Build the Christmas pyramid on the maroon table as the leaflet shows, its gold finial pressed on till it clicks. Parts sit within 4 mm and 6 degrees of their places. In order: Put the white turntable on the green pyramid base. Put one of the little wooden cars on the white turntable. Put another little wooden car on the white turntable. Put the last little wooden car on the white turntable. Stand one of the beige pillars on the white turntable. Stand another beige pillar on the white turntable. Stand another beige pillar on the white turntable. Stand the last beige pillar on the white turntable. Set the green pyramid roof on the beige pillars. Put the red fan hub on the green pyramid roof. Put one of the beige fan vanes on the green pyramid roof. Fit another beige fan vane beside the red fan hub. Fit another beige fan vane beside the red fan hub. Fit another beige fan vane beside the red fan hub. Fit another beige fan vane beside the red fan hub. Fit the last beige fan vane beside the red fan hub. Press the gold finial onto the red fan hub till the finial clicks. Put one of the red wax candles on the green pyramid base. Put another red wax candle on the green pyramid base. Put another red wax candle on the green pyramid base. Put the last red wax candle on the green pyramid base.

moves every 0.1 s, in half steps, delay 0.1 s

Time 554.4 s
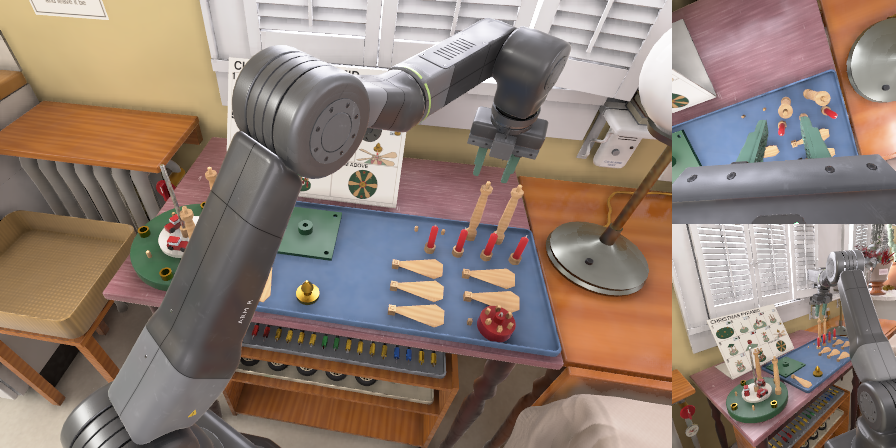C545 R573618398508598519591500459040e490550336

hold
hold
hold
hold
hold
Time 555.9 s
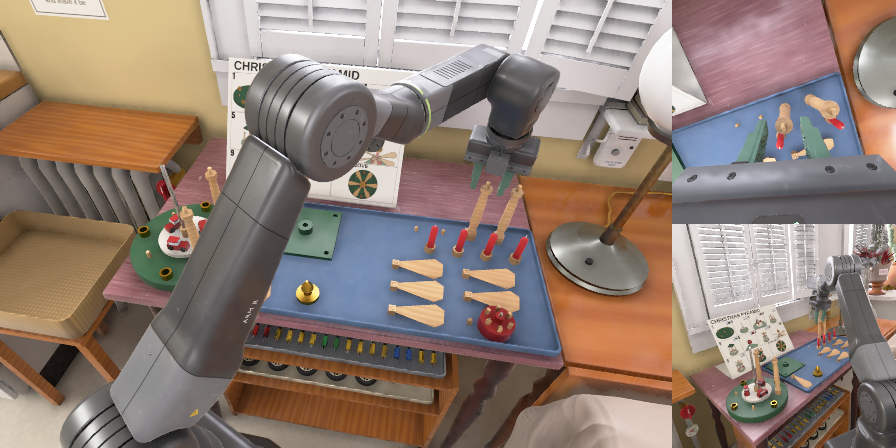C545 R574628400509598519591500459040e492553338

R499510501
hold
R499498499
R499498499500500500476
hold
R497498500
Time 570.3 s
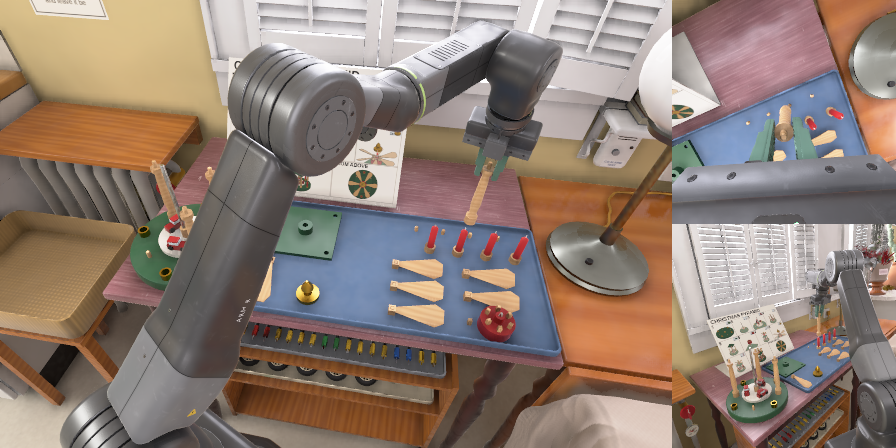C545 R568617400509597521589502454021e489550336

R371486503501480501500
R370484499501482501500
R370484493500482500500
R373486491500482500500
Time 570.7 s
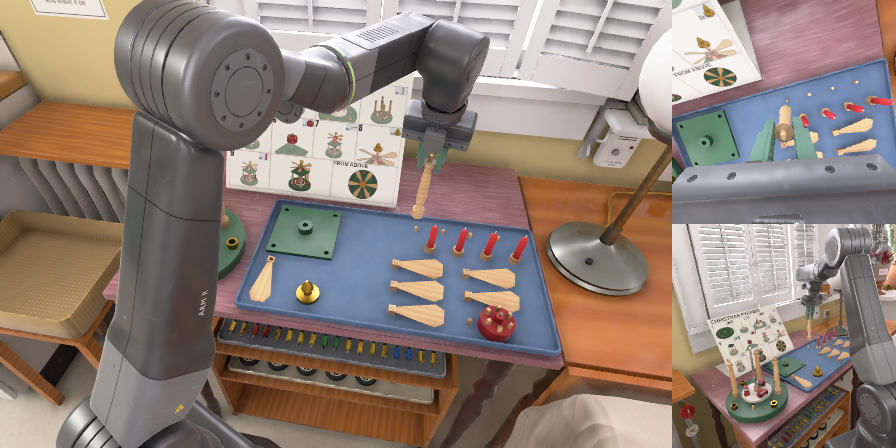C545 R540614401505597523594502467021e472537328

R373488488500482500500
R372488486500482500500
R372486486500482500500
R373486485500482503500
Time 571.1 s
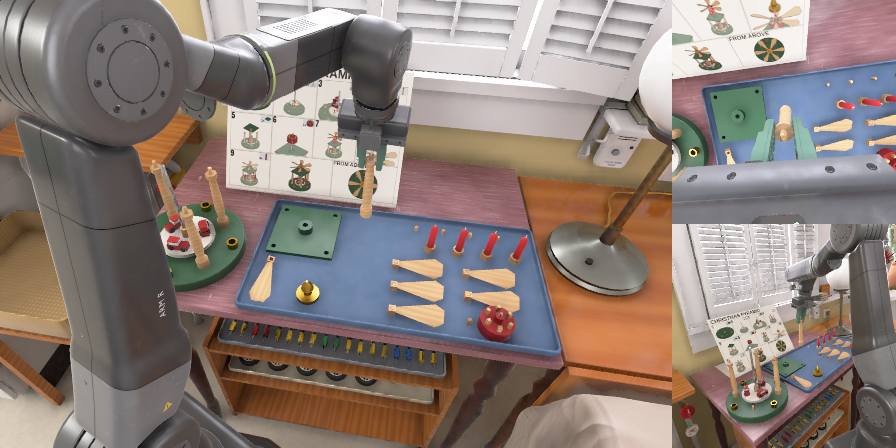C545 R513612398503597524598501480021e456529317

R373488485500480503500
R373488485500480500500
R372488486500482500500
R373486485501482501500
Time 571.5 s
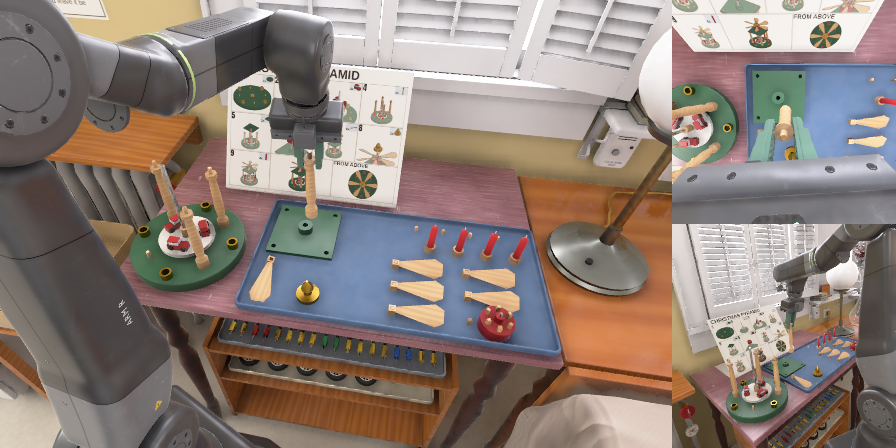C545 R485609395500597524600501494021e445525304

R375488484501480501500
R375488484501480501500
R372488484500482500500
R372490481499482501500
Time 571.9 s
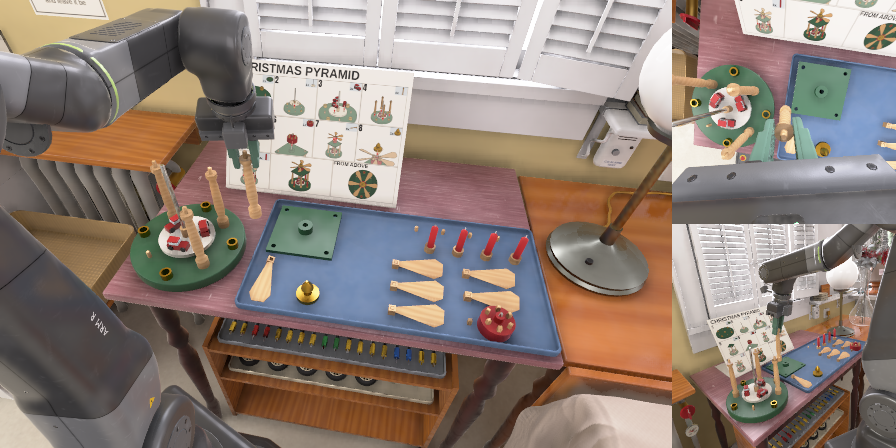C545 R458607392497597524600501508021e439524292

R375494475499480501500
R378498470499480501500
R378506464496482501500
R381516464496482501500
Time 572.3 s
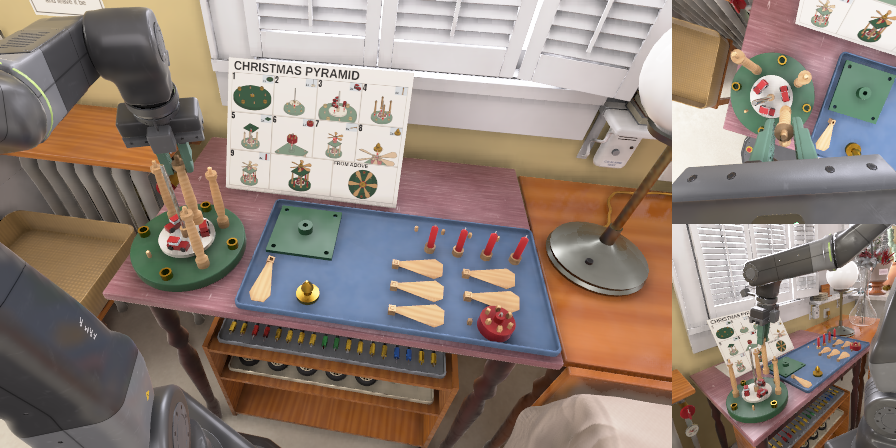C545 R431606386494597523597501522021e440524284

R390534477497482500500
R405550490497486500500
R439556500497492500500
R472548502500496500500
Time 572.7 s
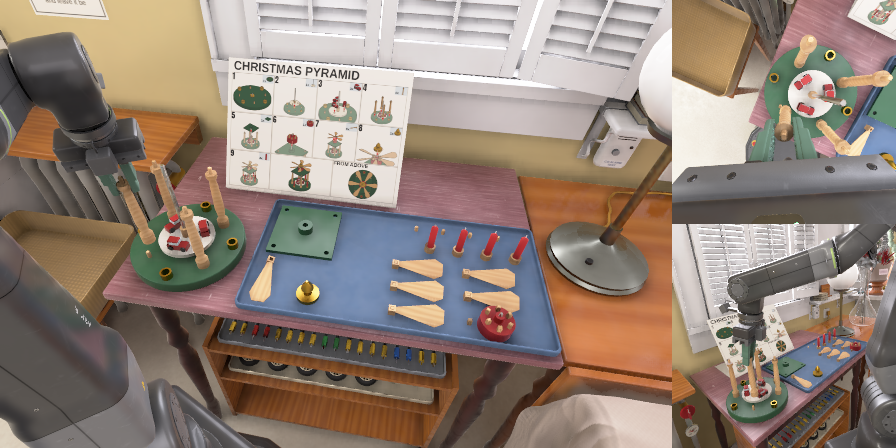C545 R411613381493598520595500533021e439524287

R493528501
hold
hold
hold
hold
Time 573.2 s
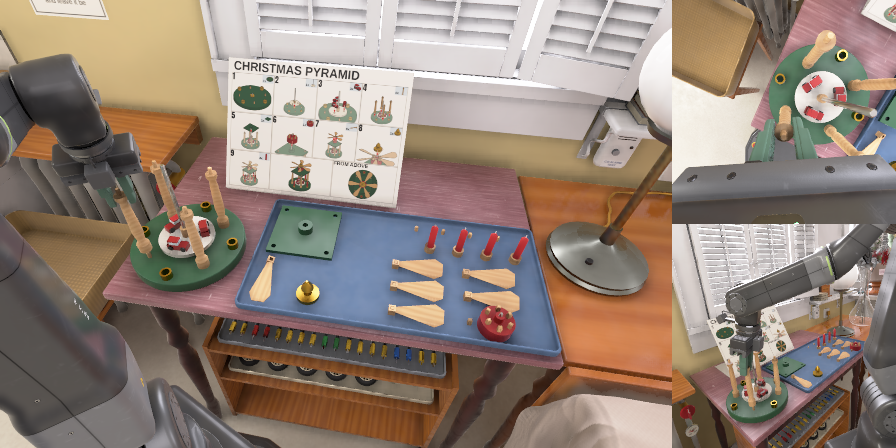C545 R407620382492598520594500534021e437524290

R501500501
R504500502
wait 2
R501500499
hold
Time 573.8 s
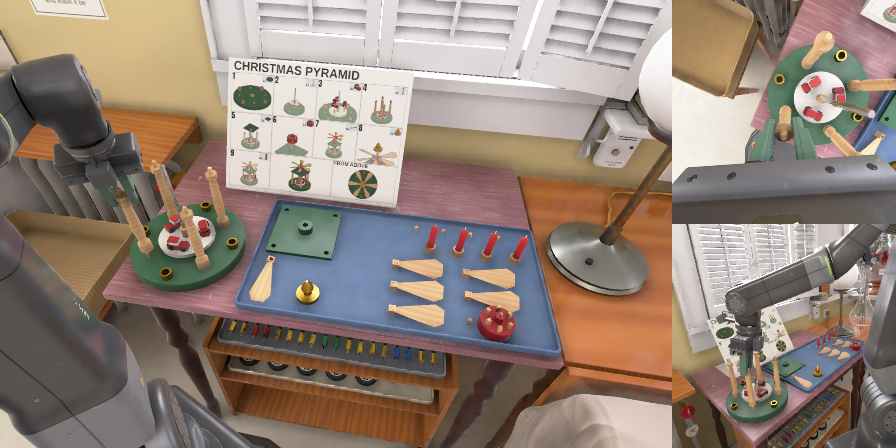C545 R407620382492598520594500534021e437524290

hold
R501504499
R500508497
R500512497
R500510500
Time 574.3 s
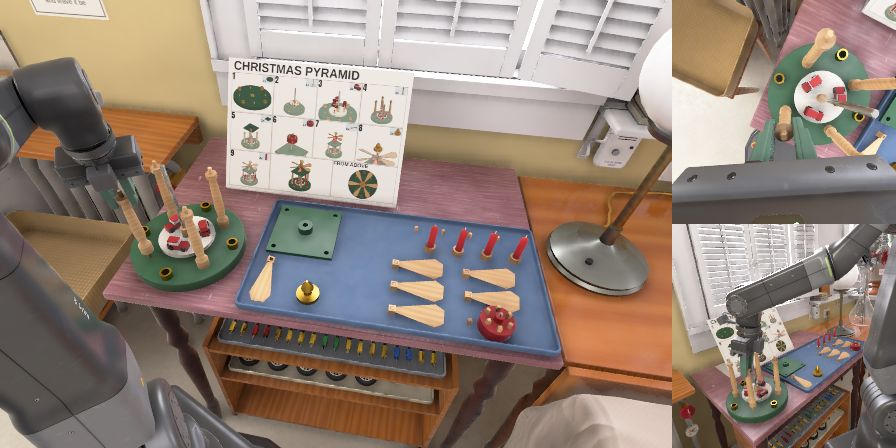C545 R407621382492598520594500534021e437524290

R500510500
R501510499
R501510499
R501510499
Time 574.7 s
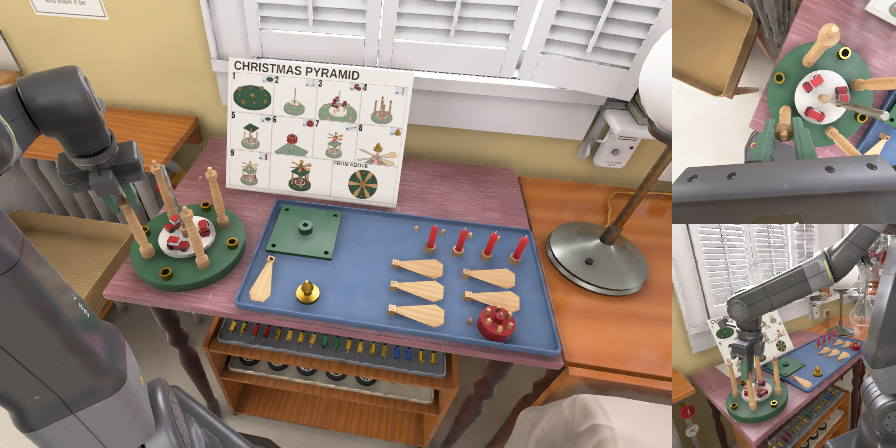C545 R407624382492598520594500534021e437524292

R501510499
R501510499
hold
R500502500
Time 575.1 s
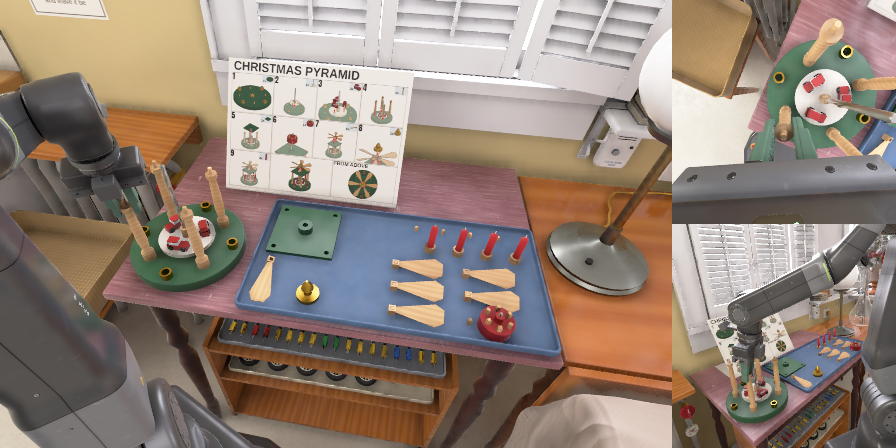C545 R407626381492598520594500534021e436524292

hold
hold
R501500499
hold
hold
hold
R500500500500500500510
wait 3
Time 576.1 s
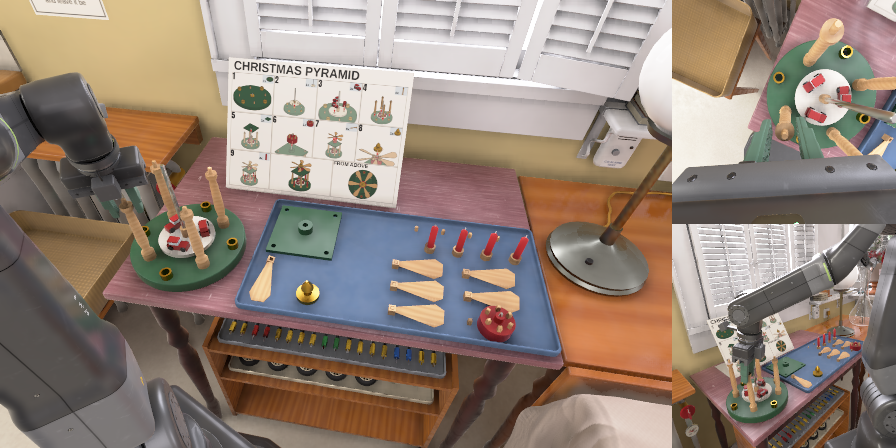C545 R407626381493598520594500534031e436524292

R501494499
R503474494
R507456490
R520446489499500501500
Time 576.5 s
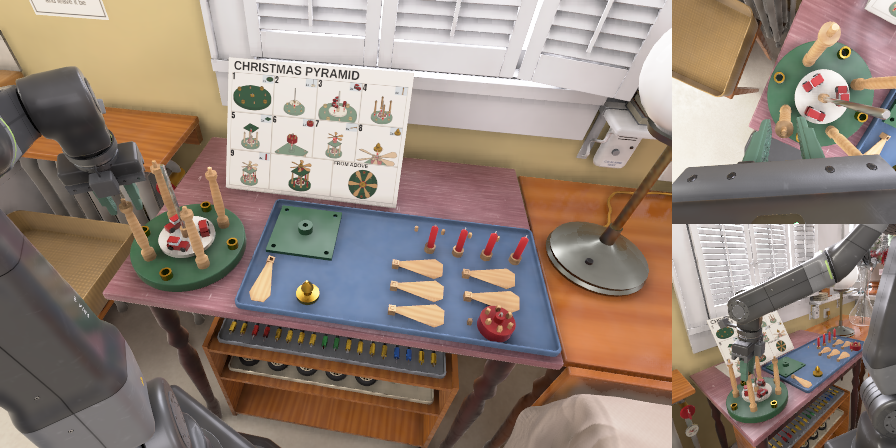C545 R407622381492598520594500534031e437524291

R540452495497500500500
R575470509494500497500
R607492523492502497521
R619514536492502497500
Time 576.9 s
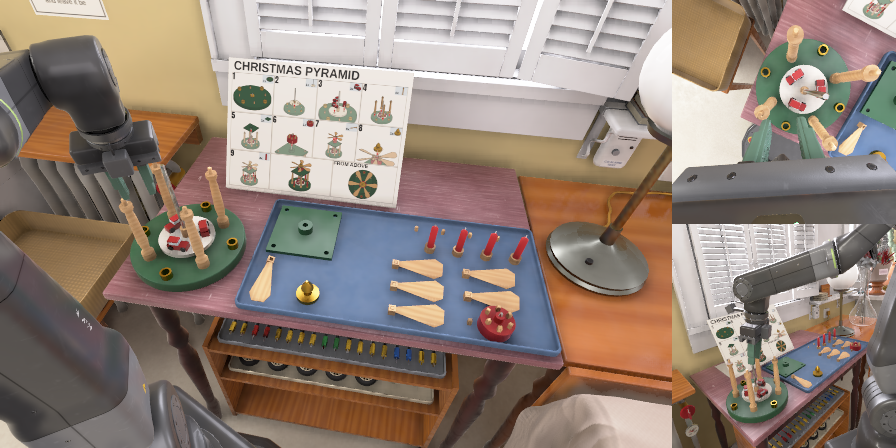C545 R419614381493598517594501534031e440524286

R622528545492502497500
R619542547490502495500
R615552546492500494500
R613560541492500494500
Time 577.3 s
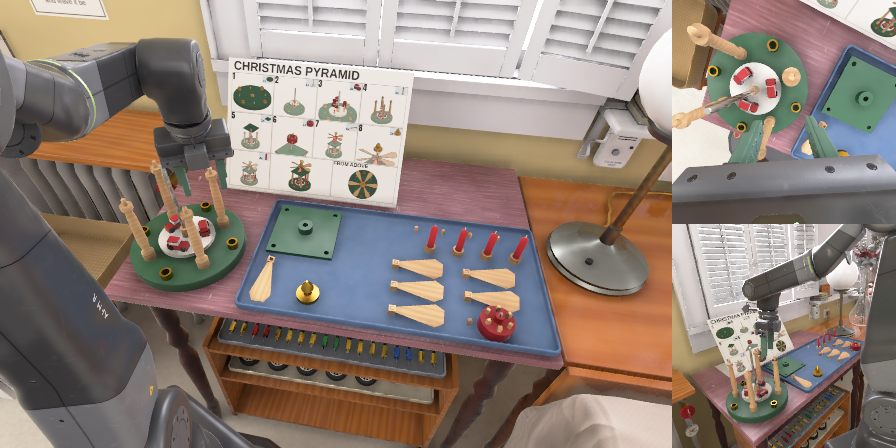C545 R444621391495599510594502533052e438524298

R614564536492500494500
R611568533493498496500
R608570530493498496500
R603574527493498496500
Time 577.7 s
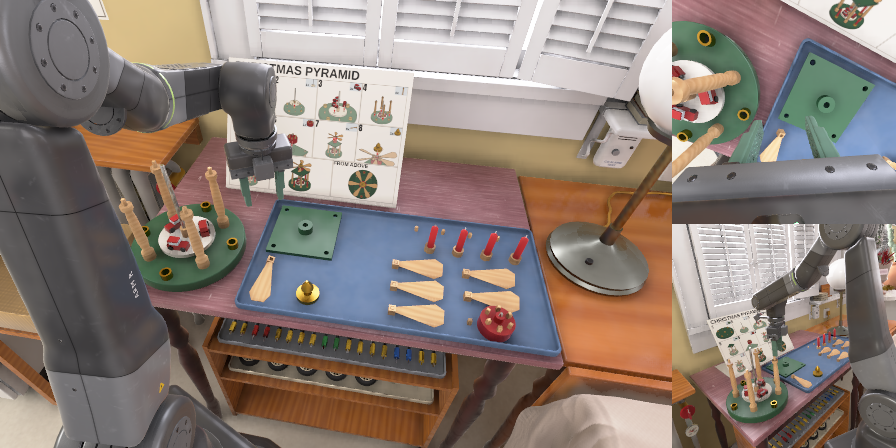C545 R468634398497600504594501534052e442528318

R588574524493498496500
R556566513
R525552506
R506528500
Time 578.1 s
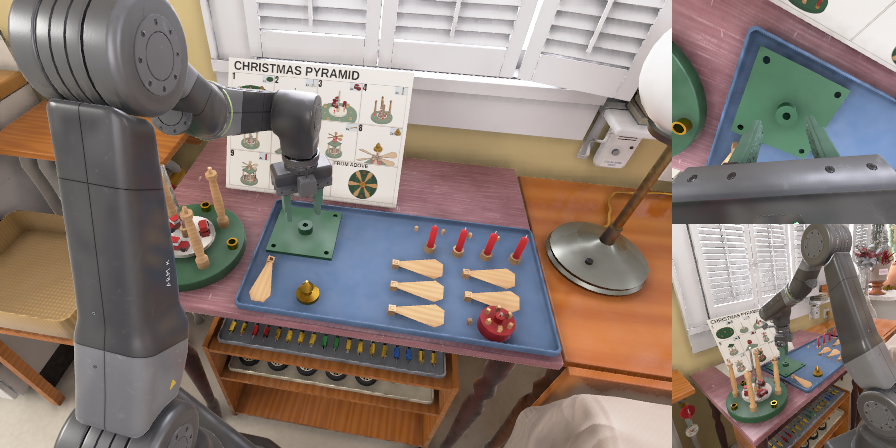C545 R484649403499600500594501535052e451535334

hold
hold
hold
hold
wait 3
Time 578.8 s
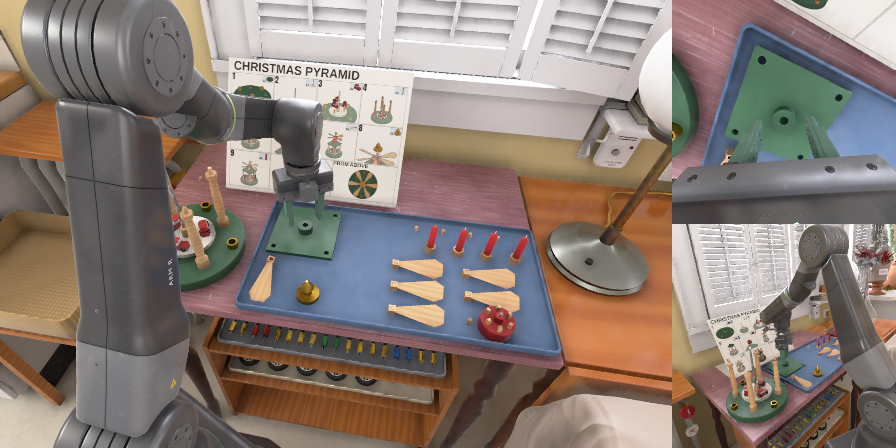C545 R484651403499600500594500535052e451537337

R499506496
R499516496499500499500
R500530497
R499536499
R499524499
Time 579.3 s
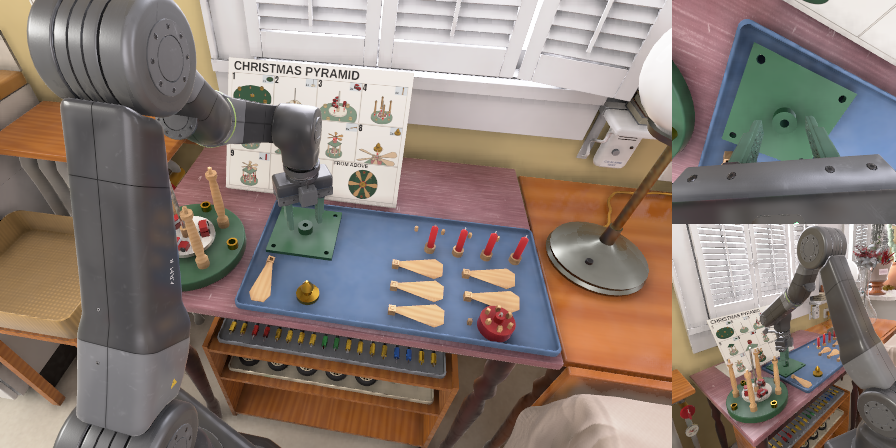C545 R484655402500600499594500535052e452538339

hold
hold
R500498497500500500473
hold
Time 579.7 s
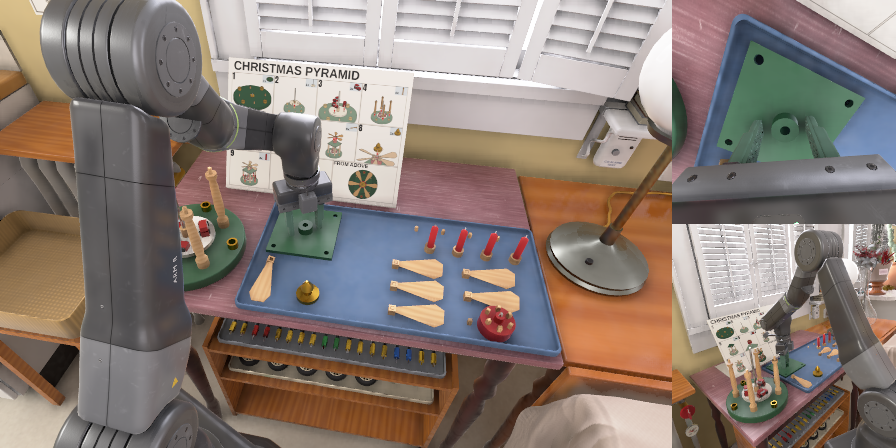C545 R484658402500600499594500535052e452539340

hold
hold
hold
hold
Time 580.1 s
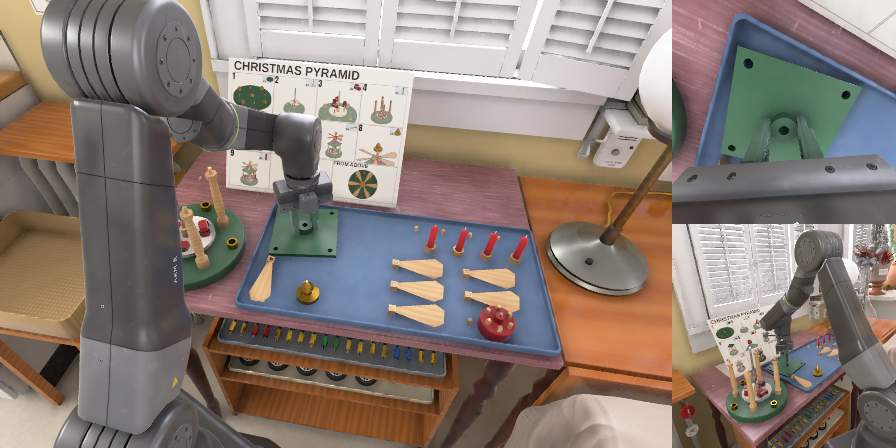C545 R484658402500600499594500535029e452539340

R500498500501500501495
hold
R499498499500500500500
hold
R500498497
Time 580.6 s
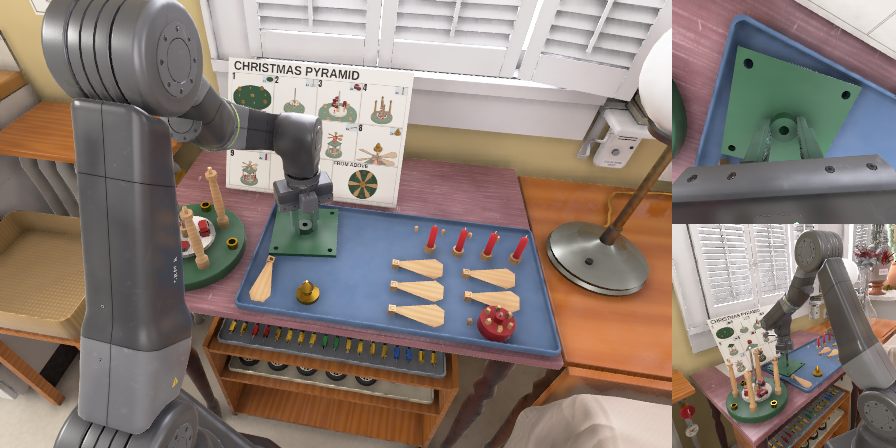C545 R484658403500600500594500535029e452539340

hold
hold
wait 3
R500476497
R496450496
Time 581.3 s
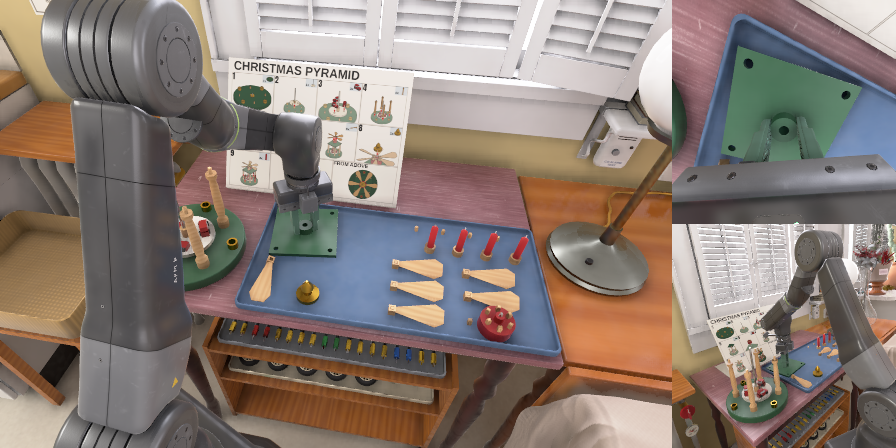C545 R484658402500600500594500535029e452539340

R482422492501502501500
R468402489501504501500
R455392485501506501500
R448390483501506501500
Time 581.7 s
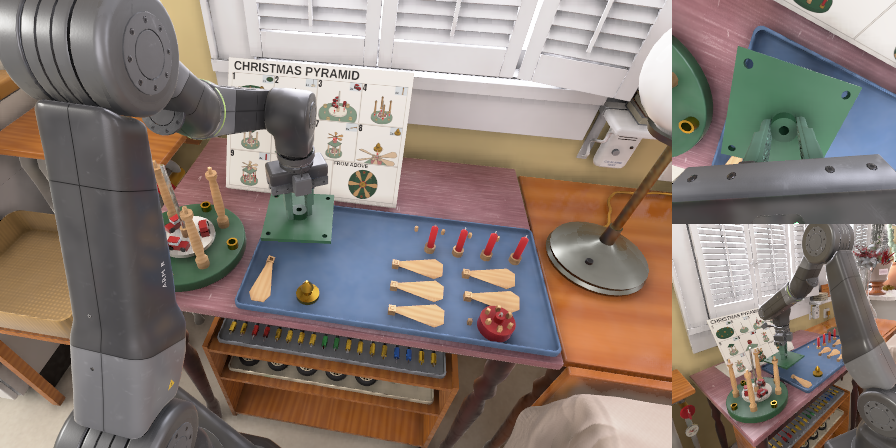C545 R480643401499600500594500533029e449533331

R442392483500506503500
R437392483500506503500
R430400481499506501500
R420408482499506501500
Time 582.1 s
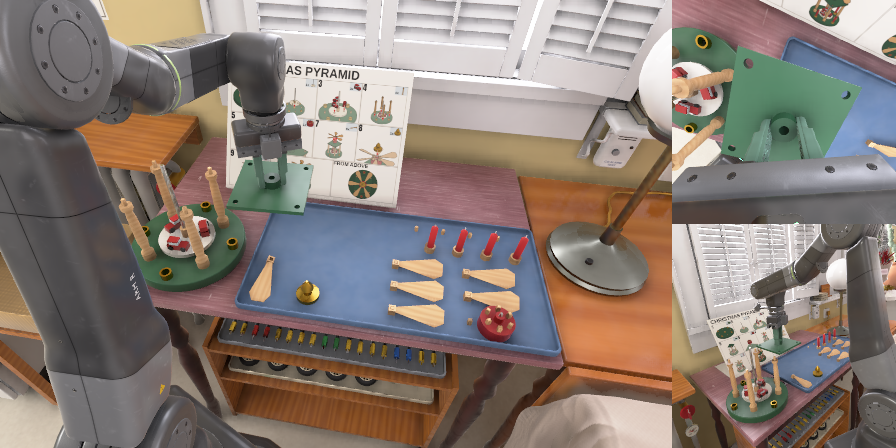C545 R468620398498600501596501529029e442528315

R408420485499506501500
R399434486
R389452487500504500500
R386468487499504499500
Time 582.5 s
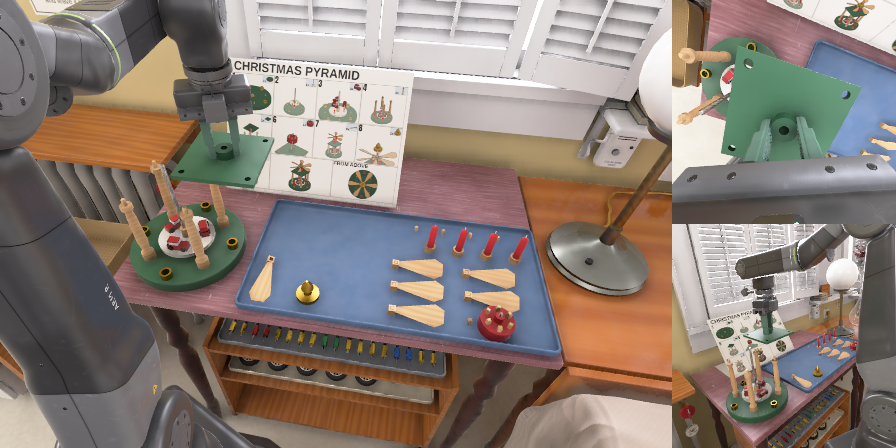C545 R449602394498600500597502525029e438525304

R396490489499504499500
R413508492499504499500
R446524496
R477532497500500500500
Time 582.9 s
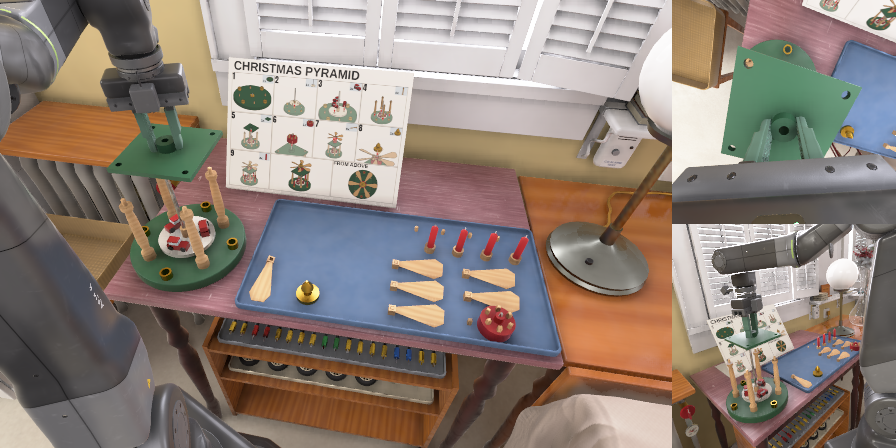C545 R427599392500600500598500522029e435525302

R496522498
hold
hold
R501500499
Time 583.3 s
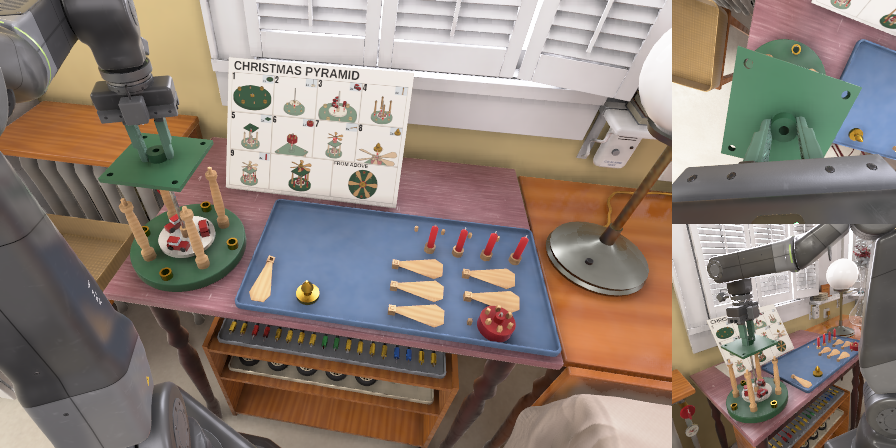C545 R424604392500600500598500522029e434525302

hold
hold
hold
R503500500
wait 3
R499502499
R499506499
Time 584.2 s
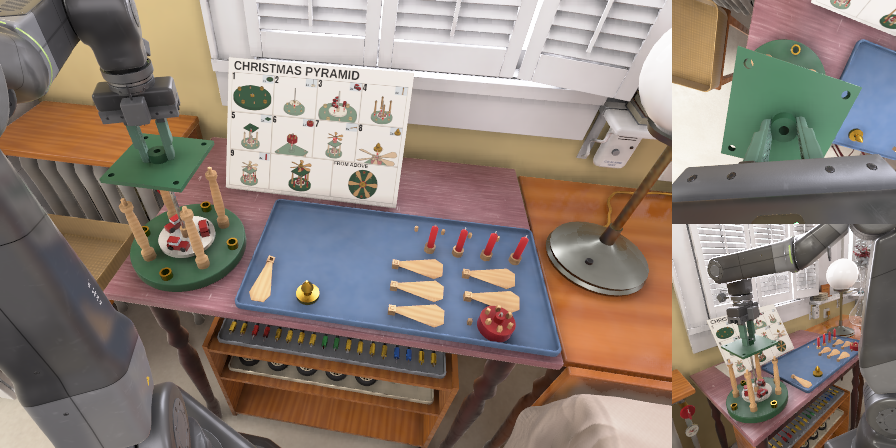C545 R424604392500600500598500522029e434525303

R500514500
R501520499
R501526499
R501532499
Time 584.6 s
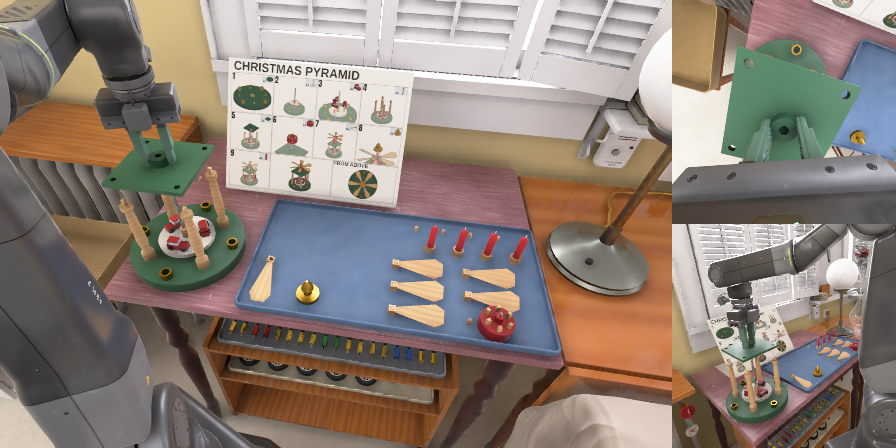C545 R424607392500600499598500522029e434525303

R501530499
R501524499
R500512497
hold
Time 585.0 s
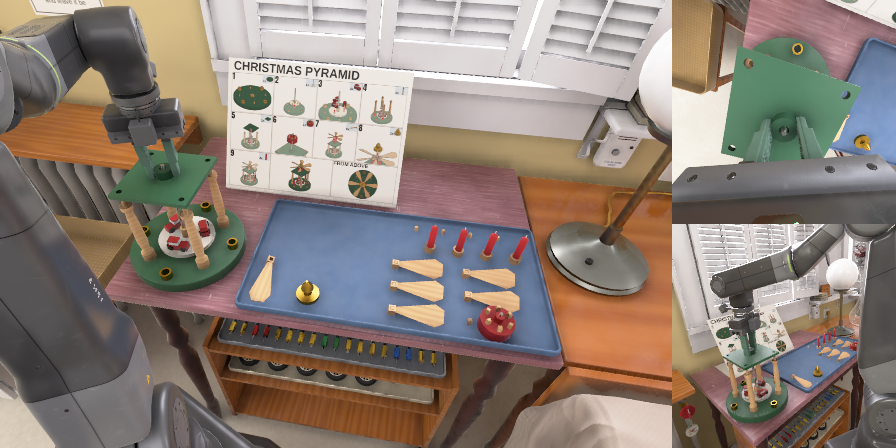C545 R424613392500600499598500522029e433526305

hold
hold
R501502499
R501506499
R501510499
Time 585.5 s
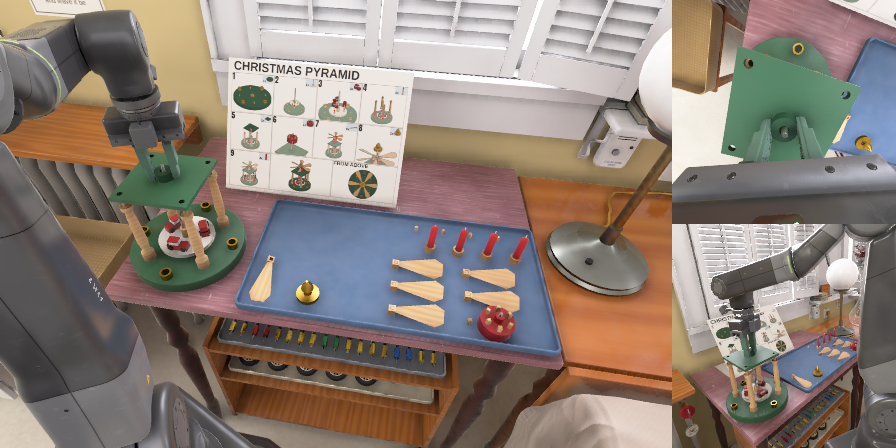C545 R424614392500600500598500522029e433526305

R501510499
R501508499
R501508499
R501508499
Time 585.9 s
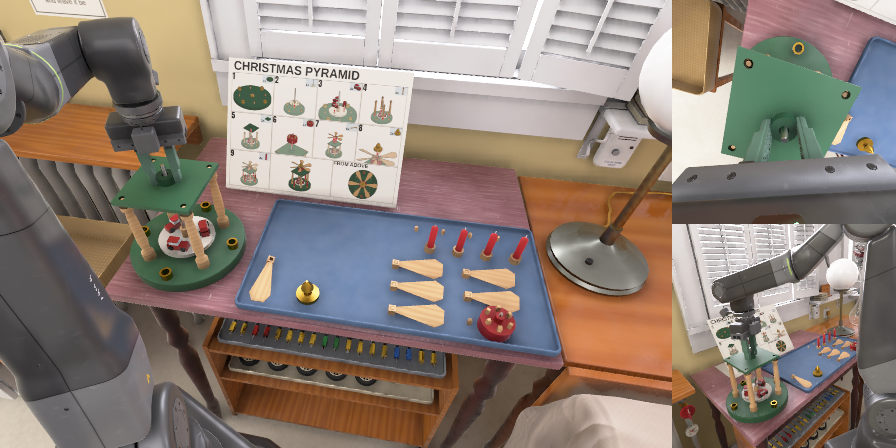C545 R424616392500600499598500522029e433526306

R500508500
R500506500
R501504499
hold
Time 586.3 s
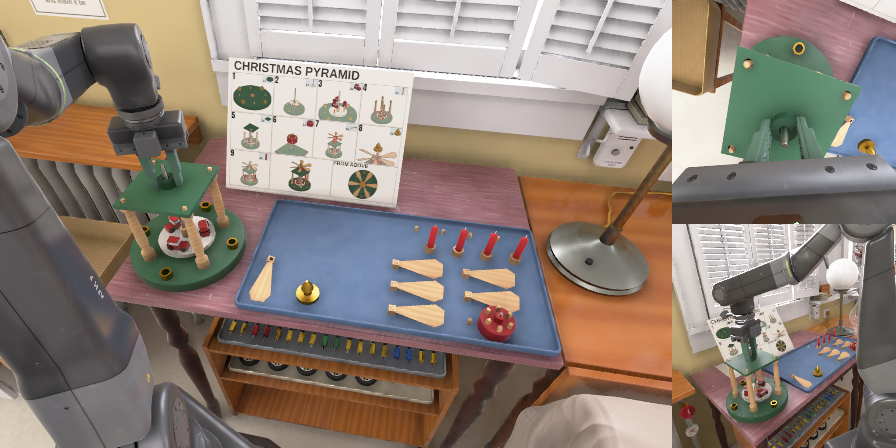C545 R424619392500600499598500522029e433526307

hold
R500500497500500500514
hold
hold
hold
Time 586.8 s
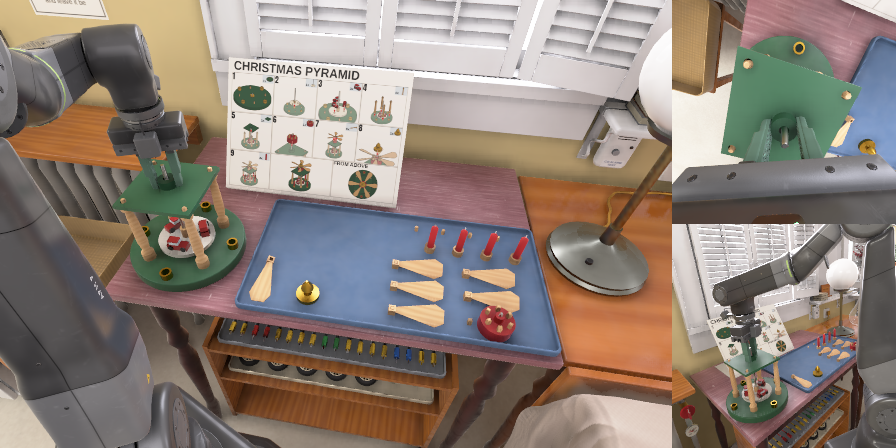C545 R424619392500600499598500522038e433526307

R501496499
R501480499
R506462495
R528460477499498501500
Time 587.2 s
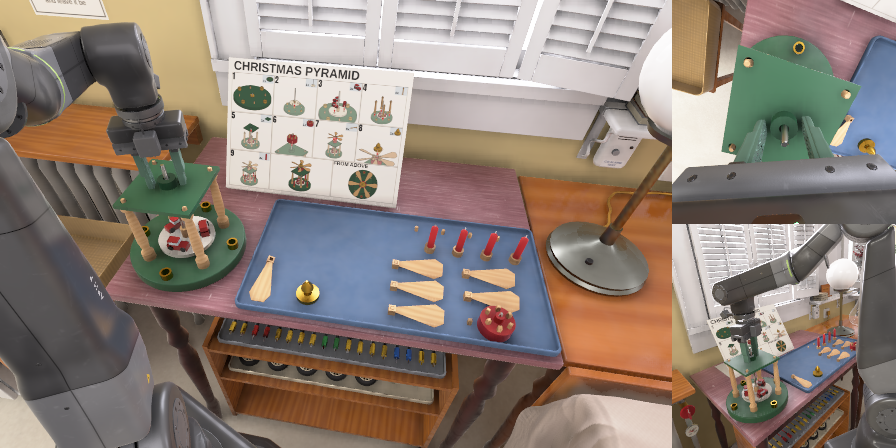C545 R424617392500600499598500522043e433526306

R555470459499496501500
R586488452499496501500
R609500455499496501500
R620512461
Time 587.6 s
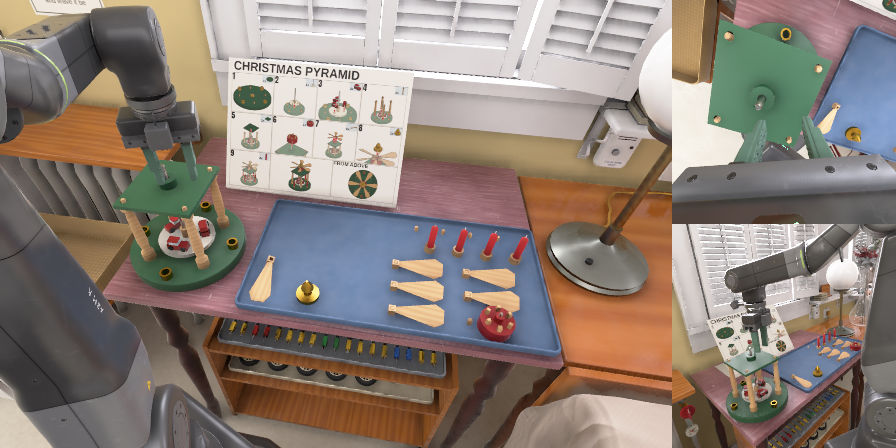C545 R435611385499600499597501524043e437524298

R623520464497498500535
R623524464
R623524467
R623526467
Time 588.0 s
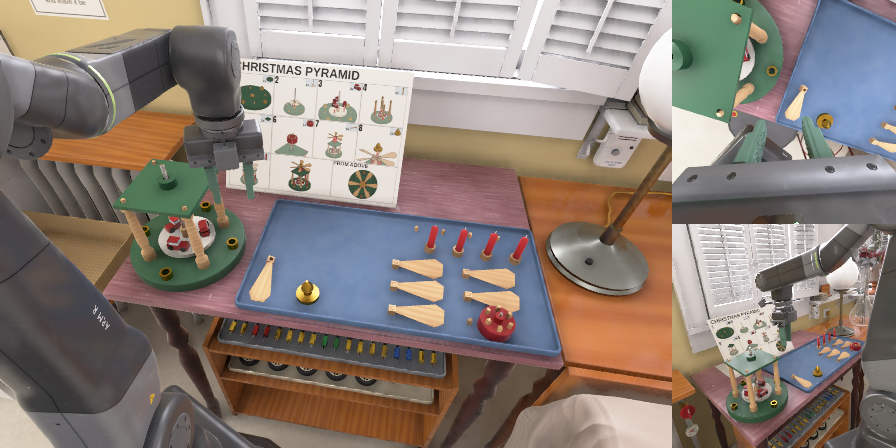C545 R460615377498600497597503525043e439524295

R623528467499498499500
R624528465
R624526465
R623526467500498497500
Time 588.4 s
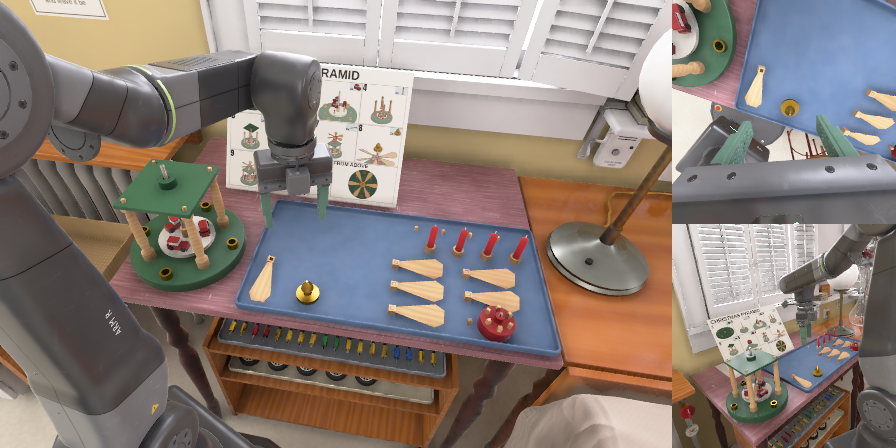C545 R486621370497600497596503526078e443525299

R621528465
R623528464
R623528464501500499500
R621528465503498497500
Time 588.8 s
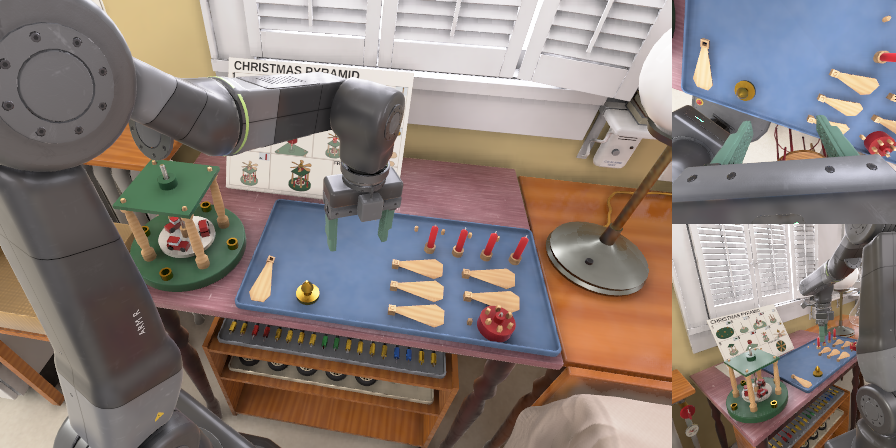C545 R512626362498600497596503527078e453527307

R621530465
R621530462
R621530462500498497500
R620530464
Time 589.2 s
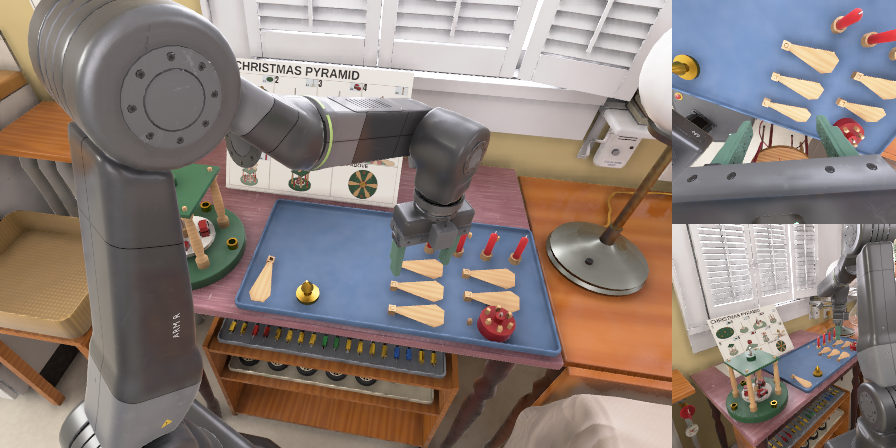C545 R535632355498600499596502528078e468531314

R617532464501498499500
R610538465503498497500
R596542470
R560544482
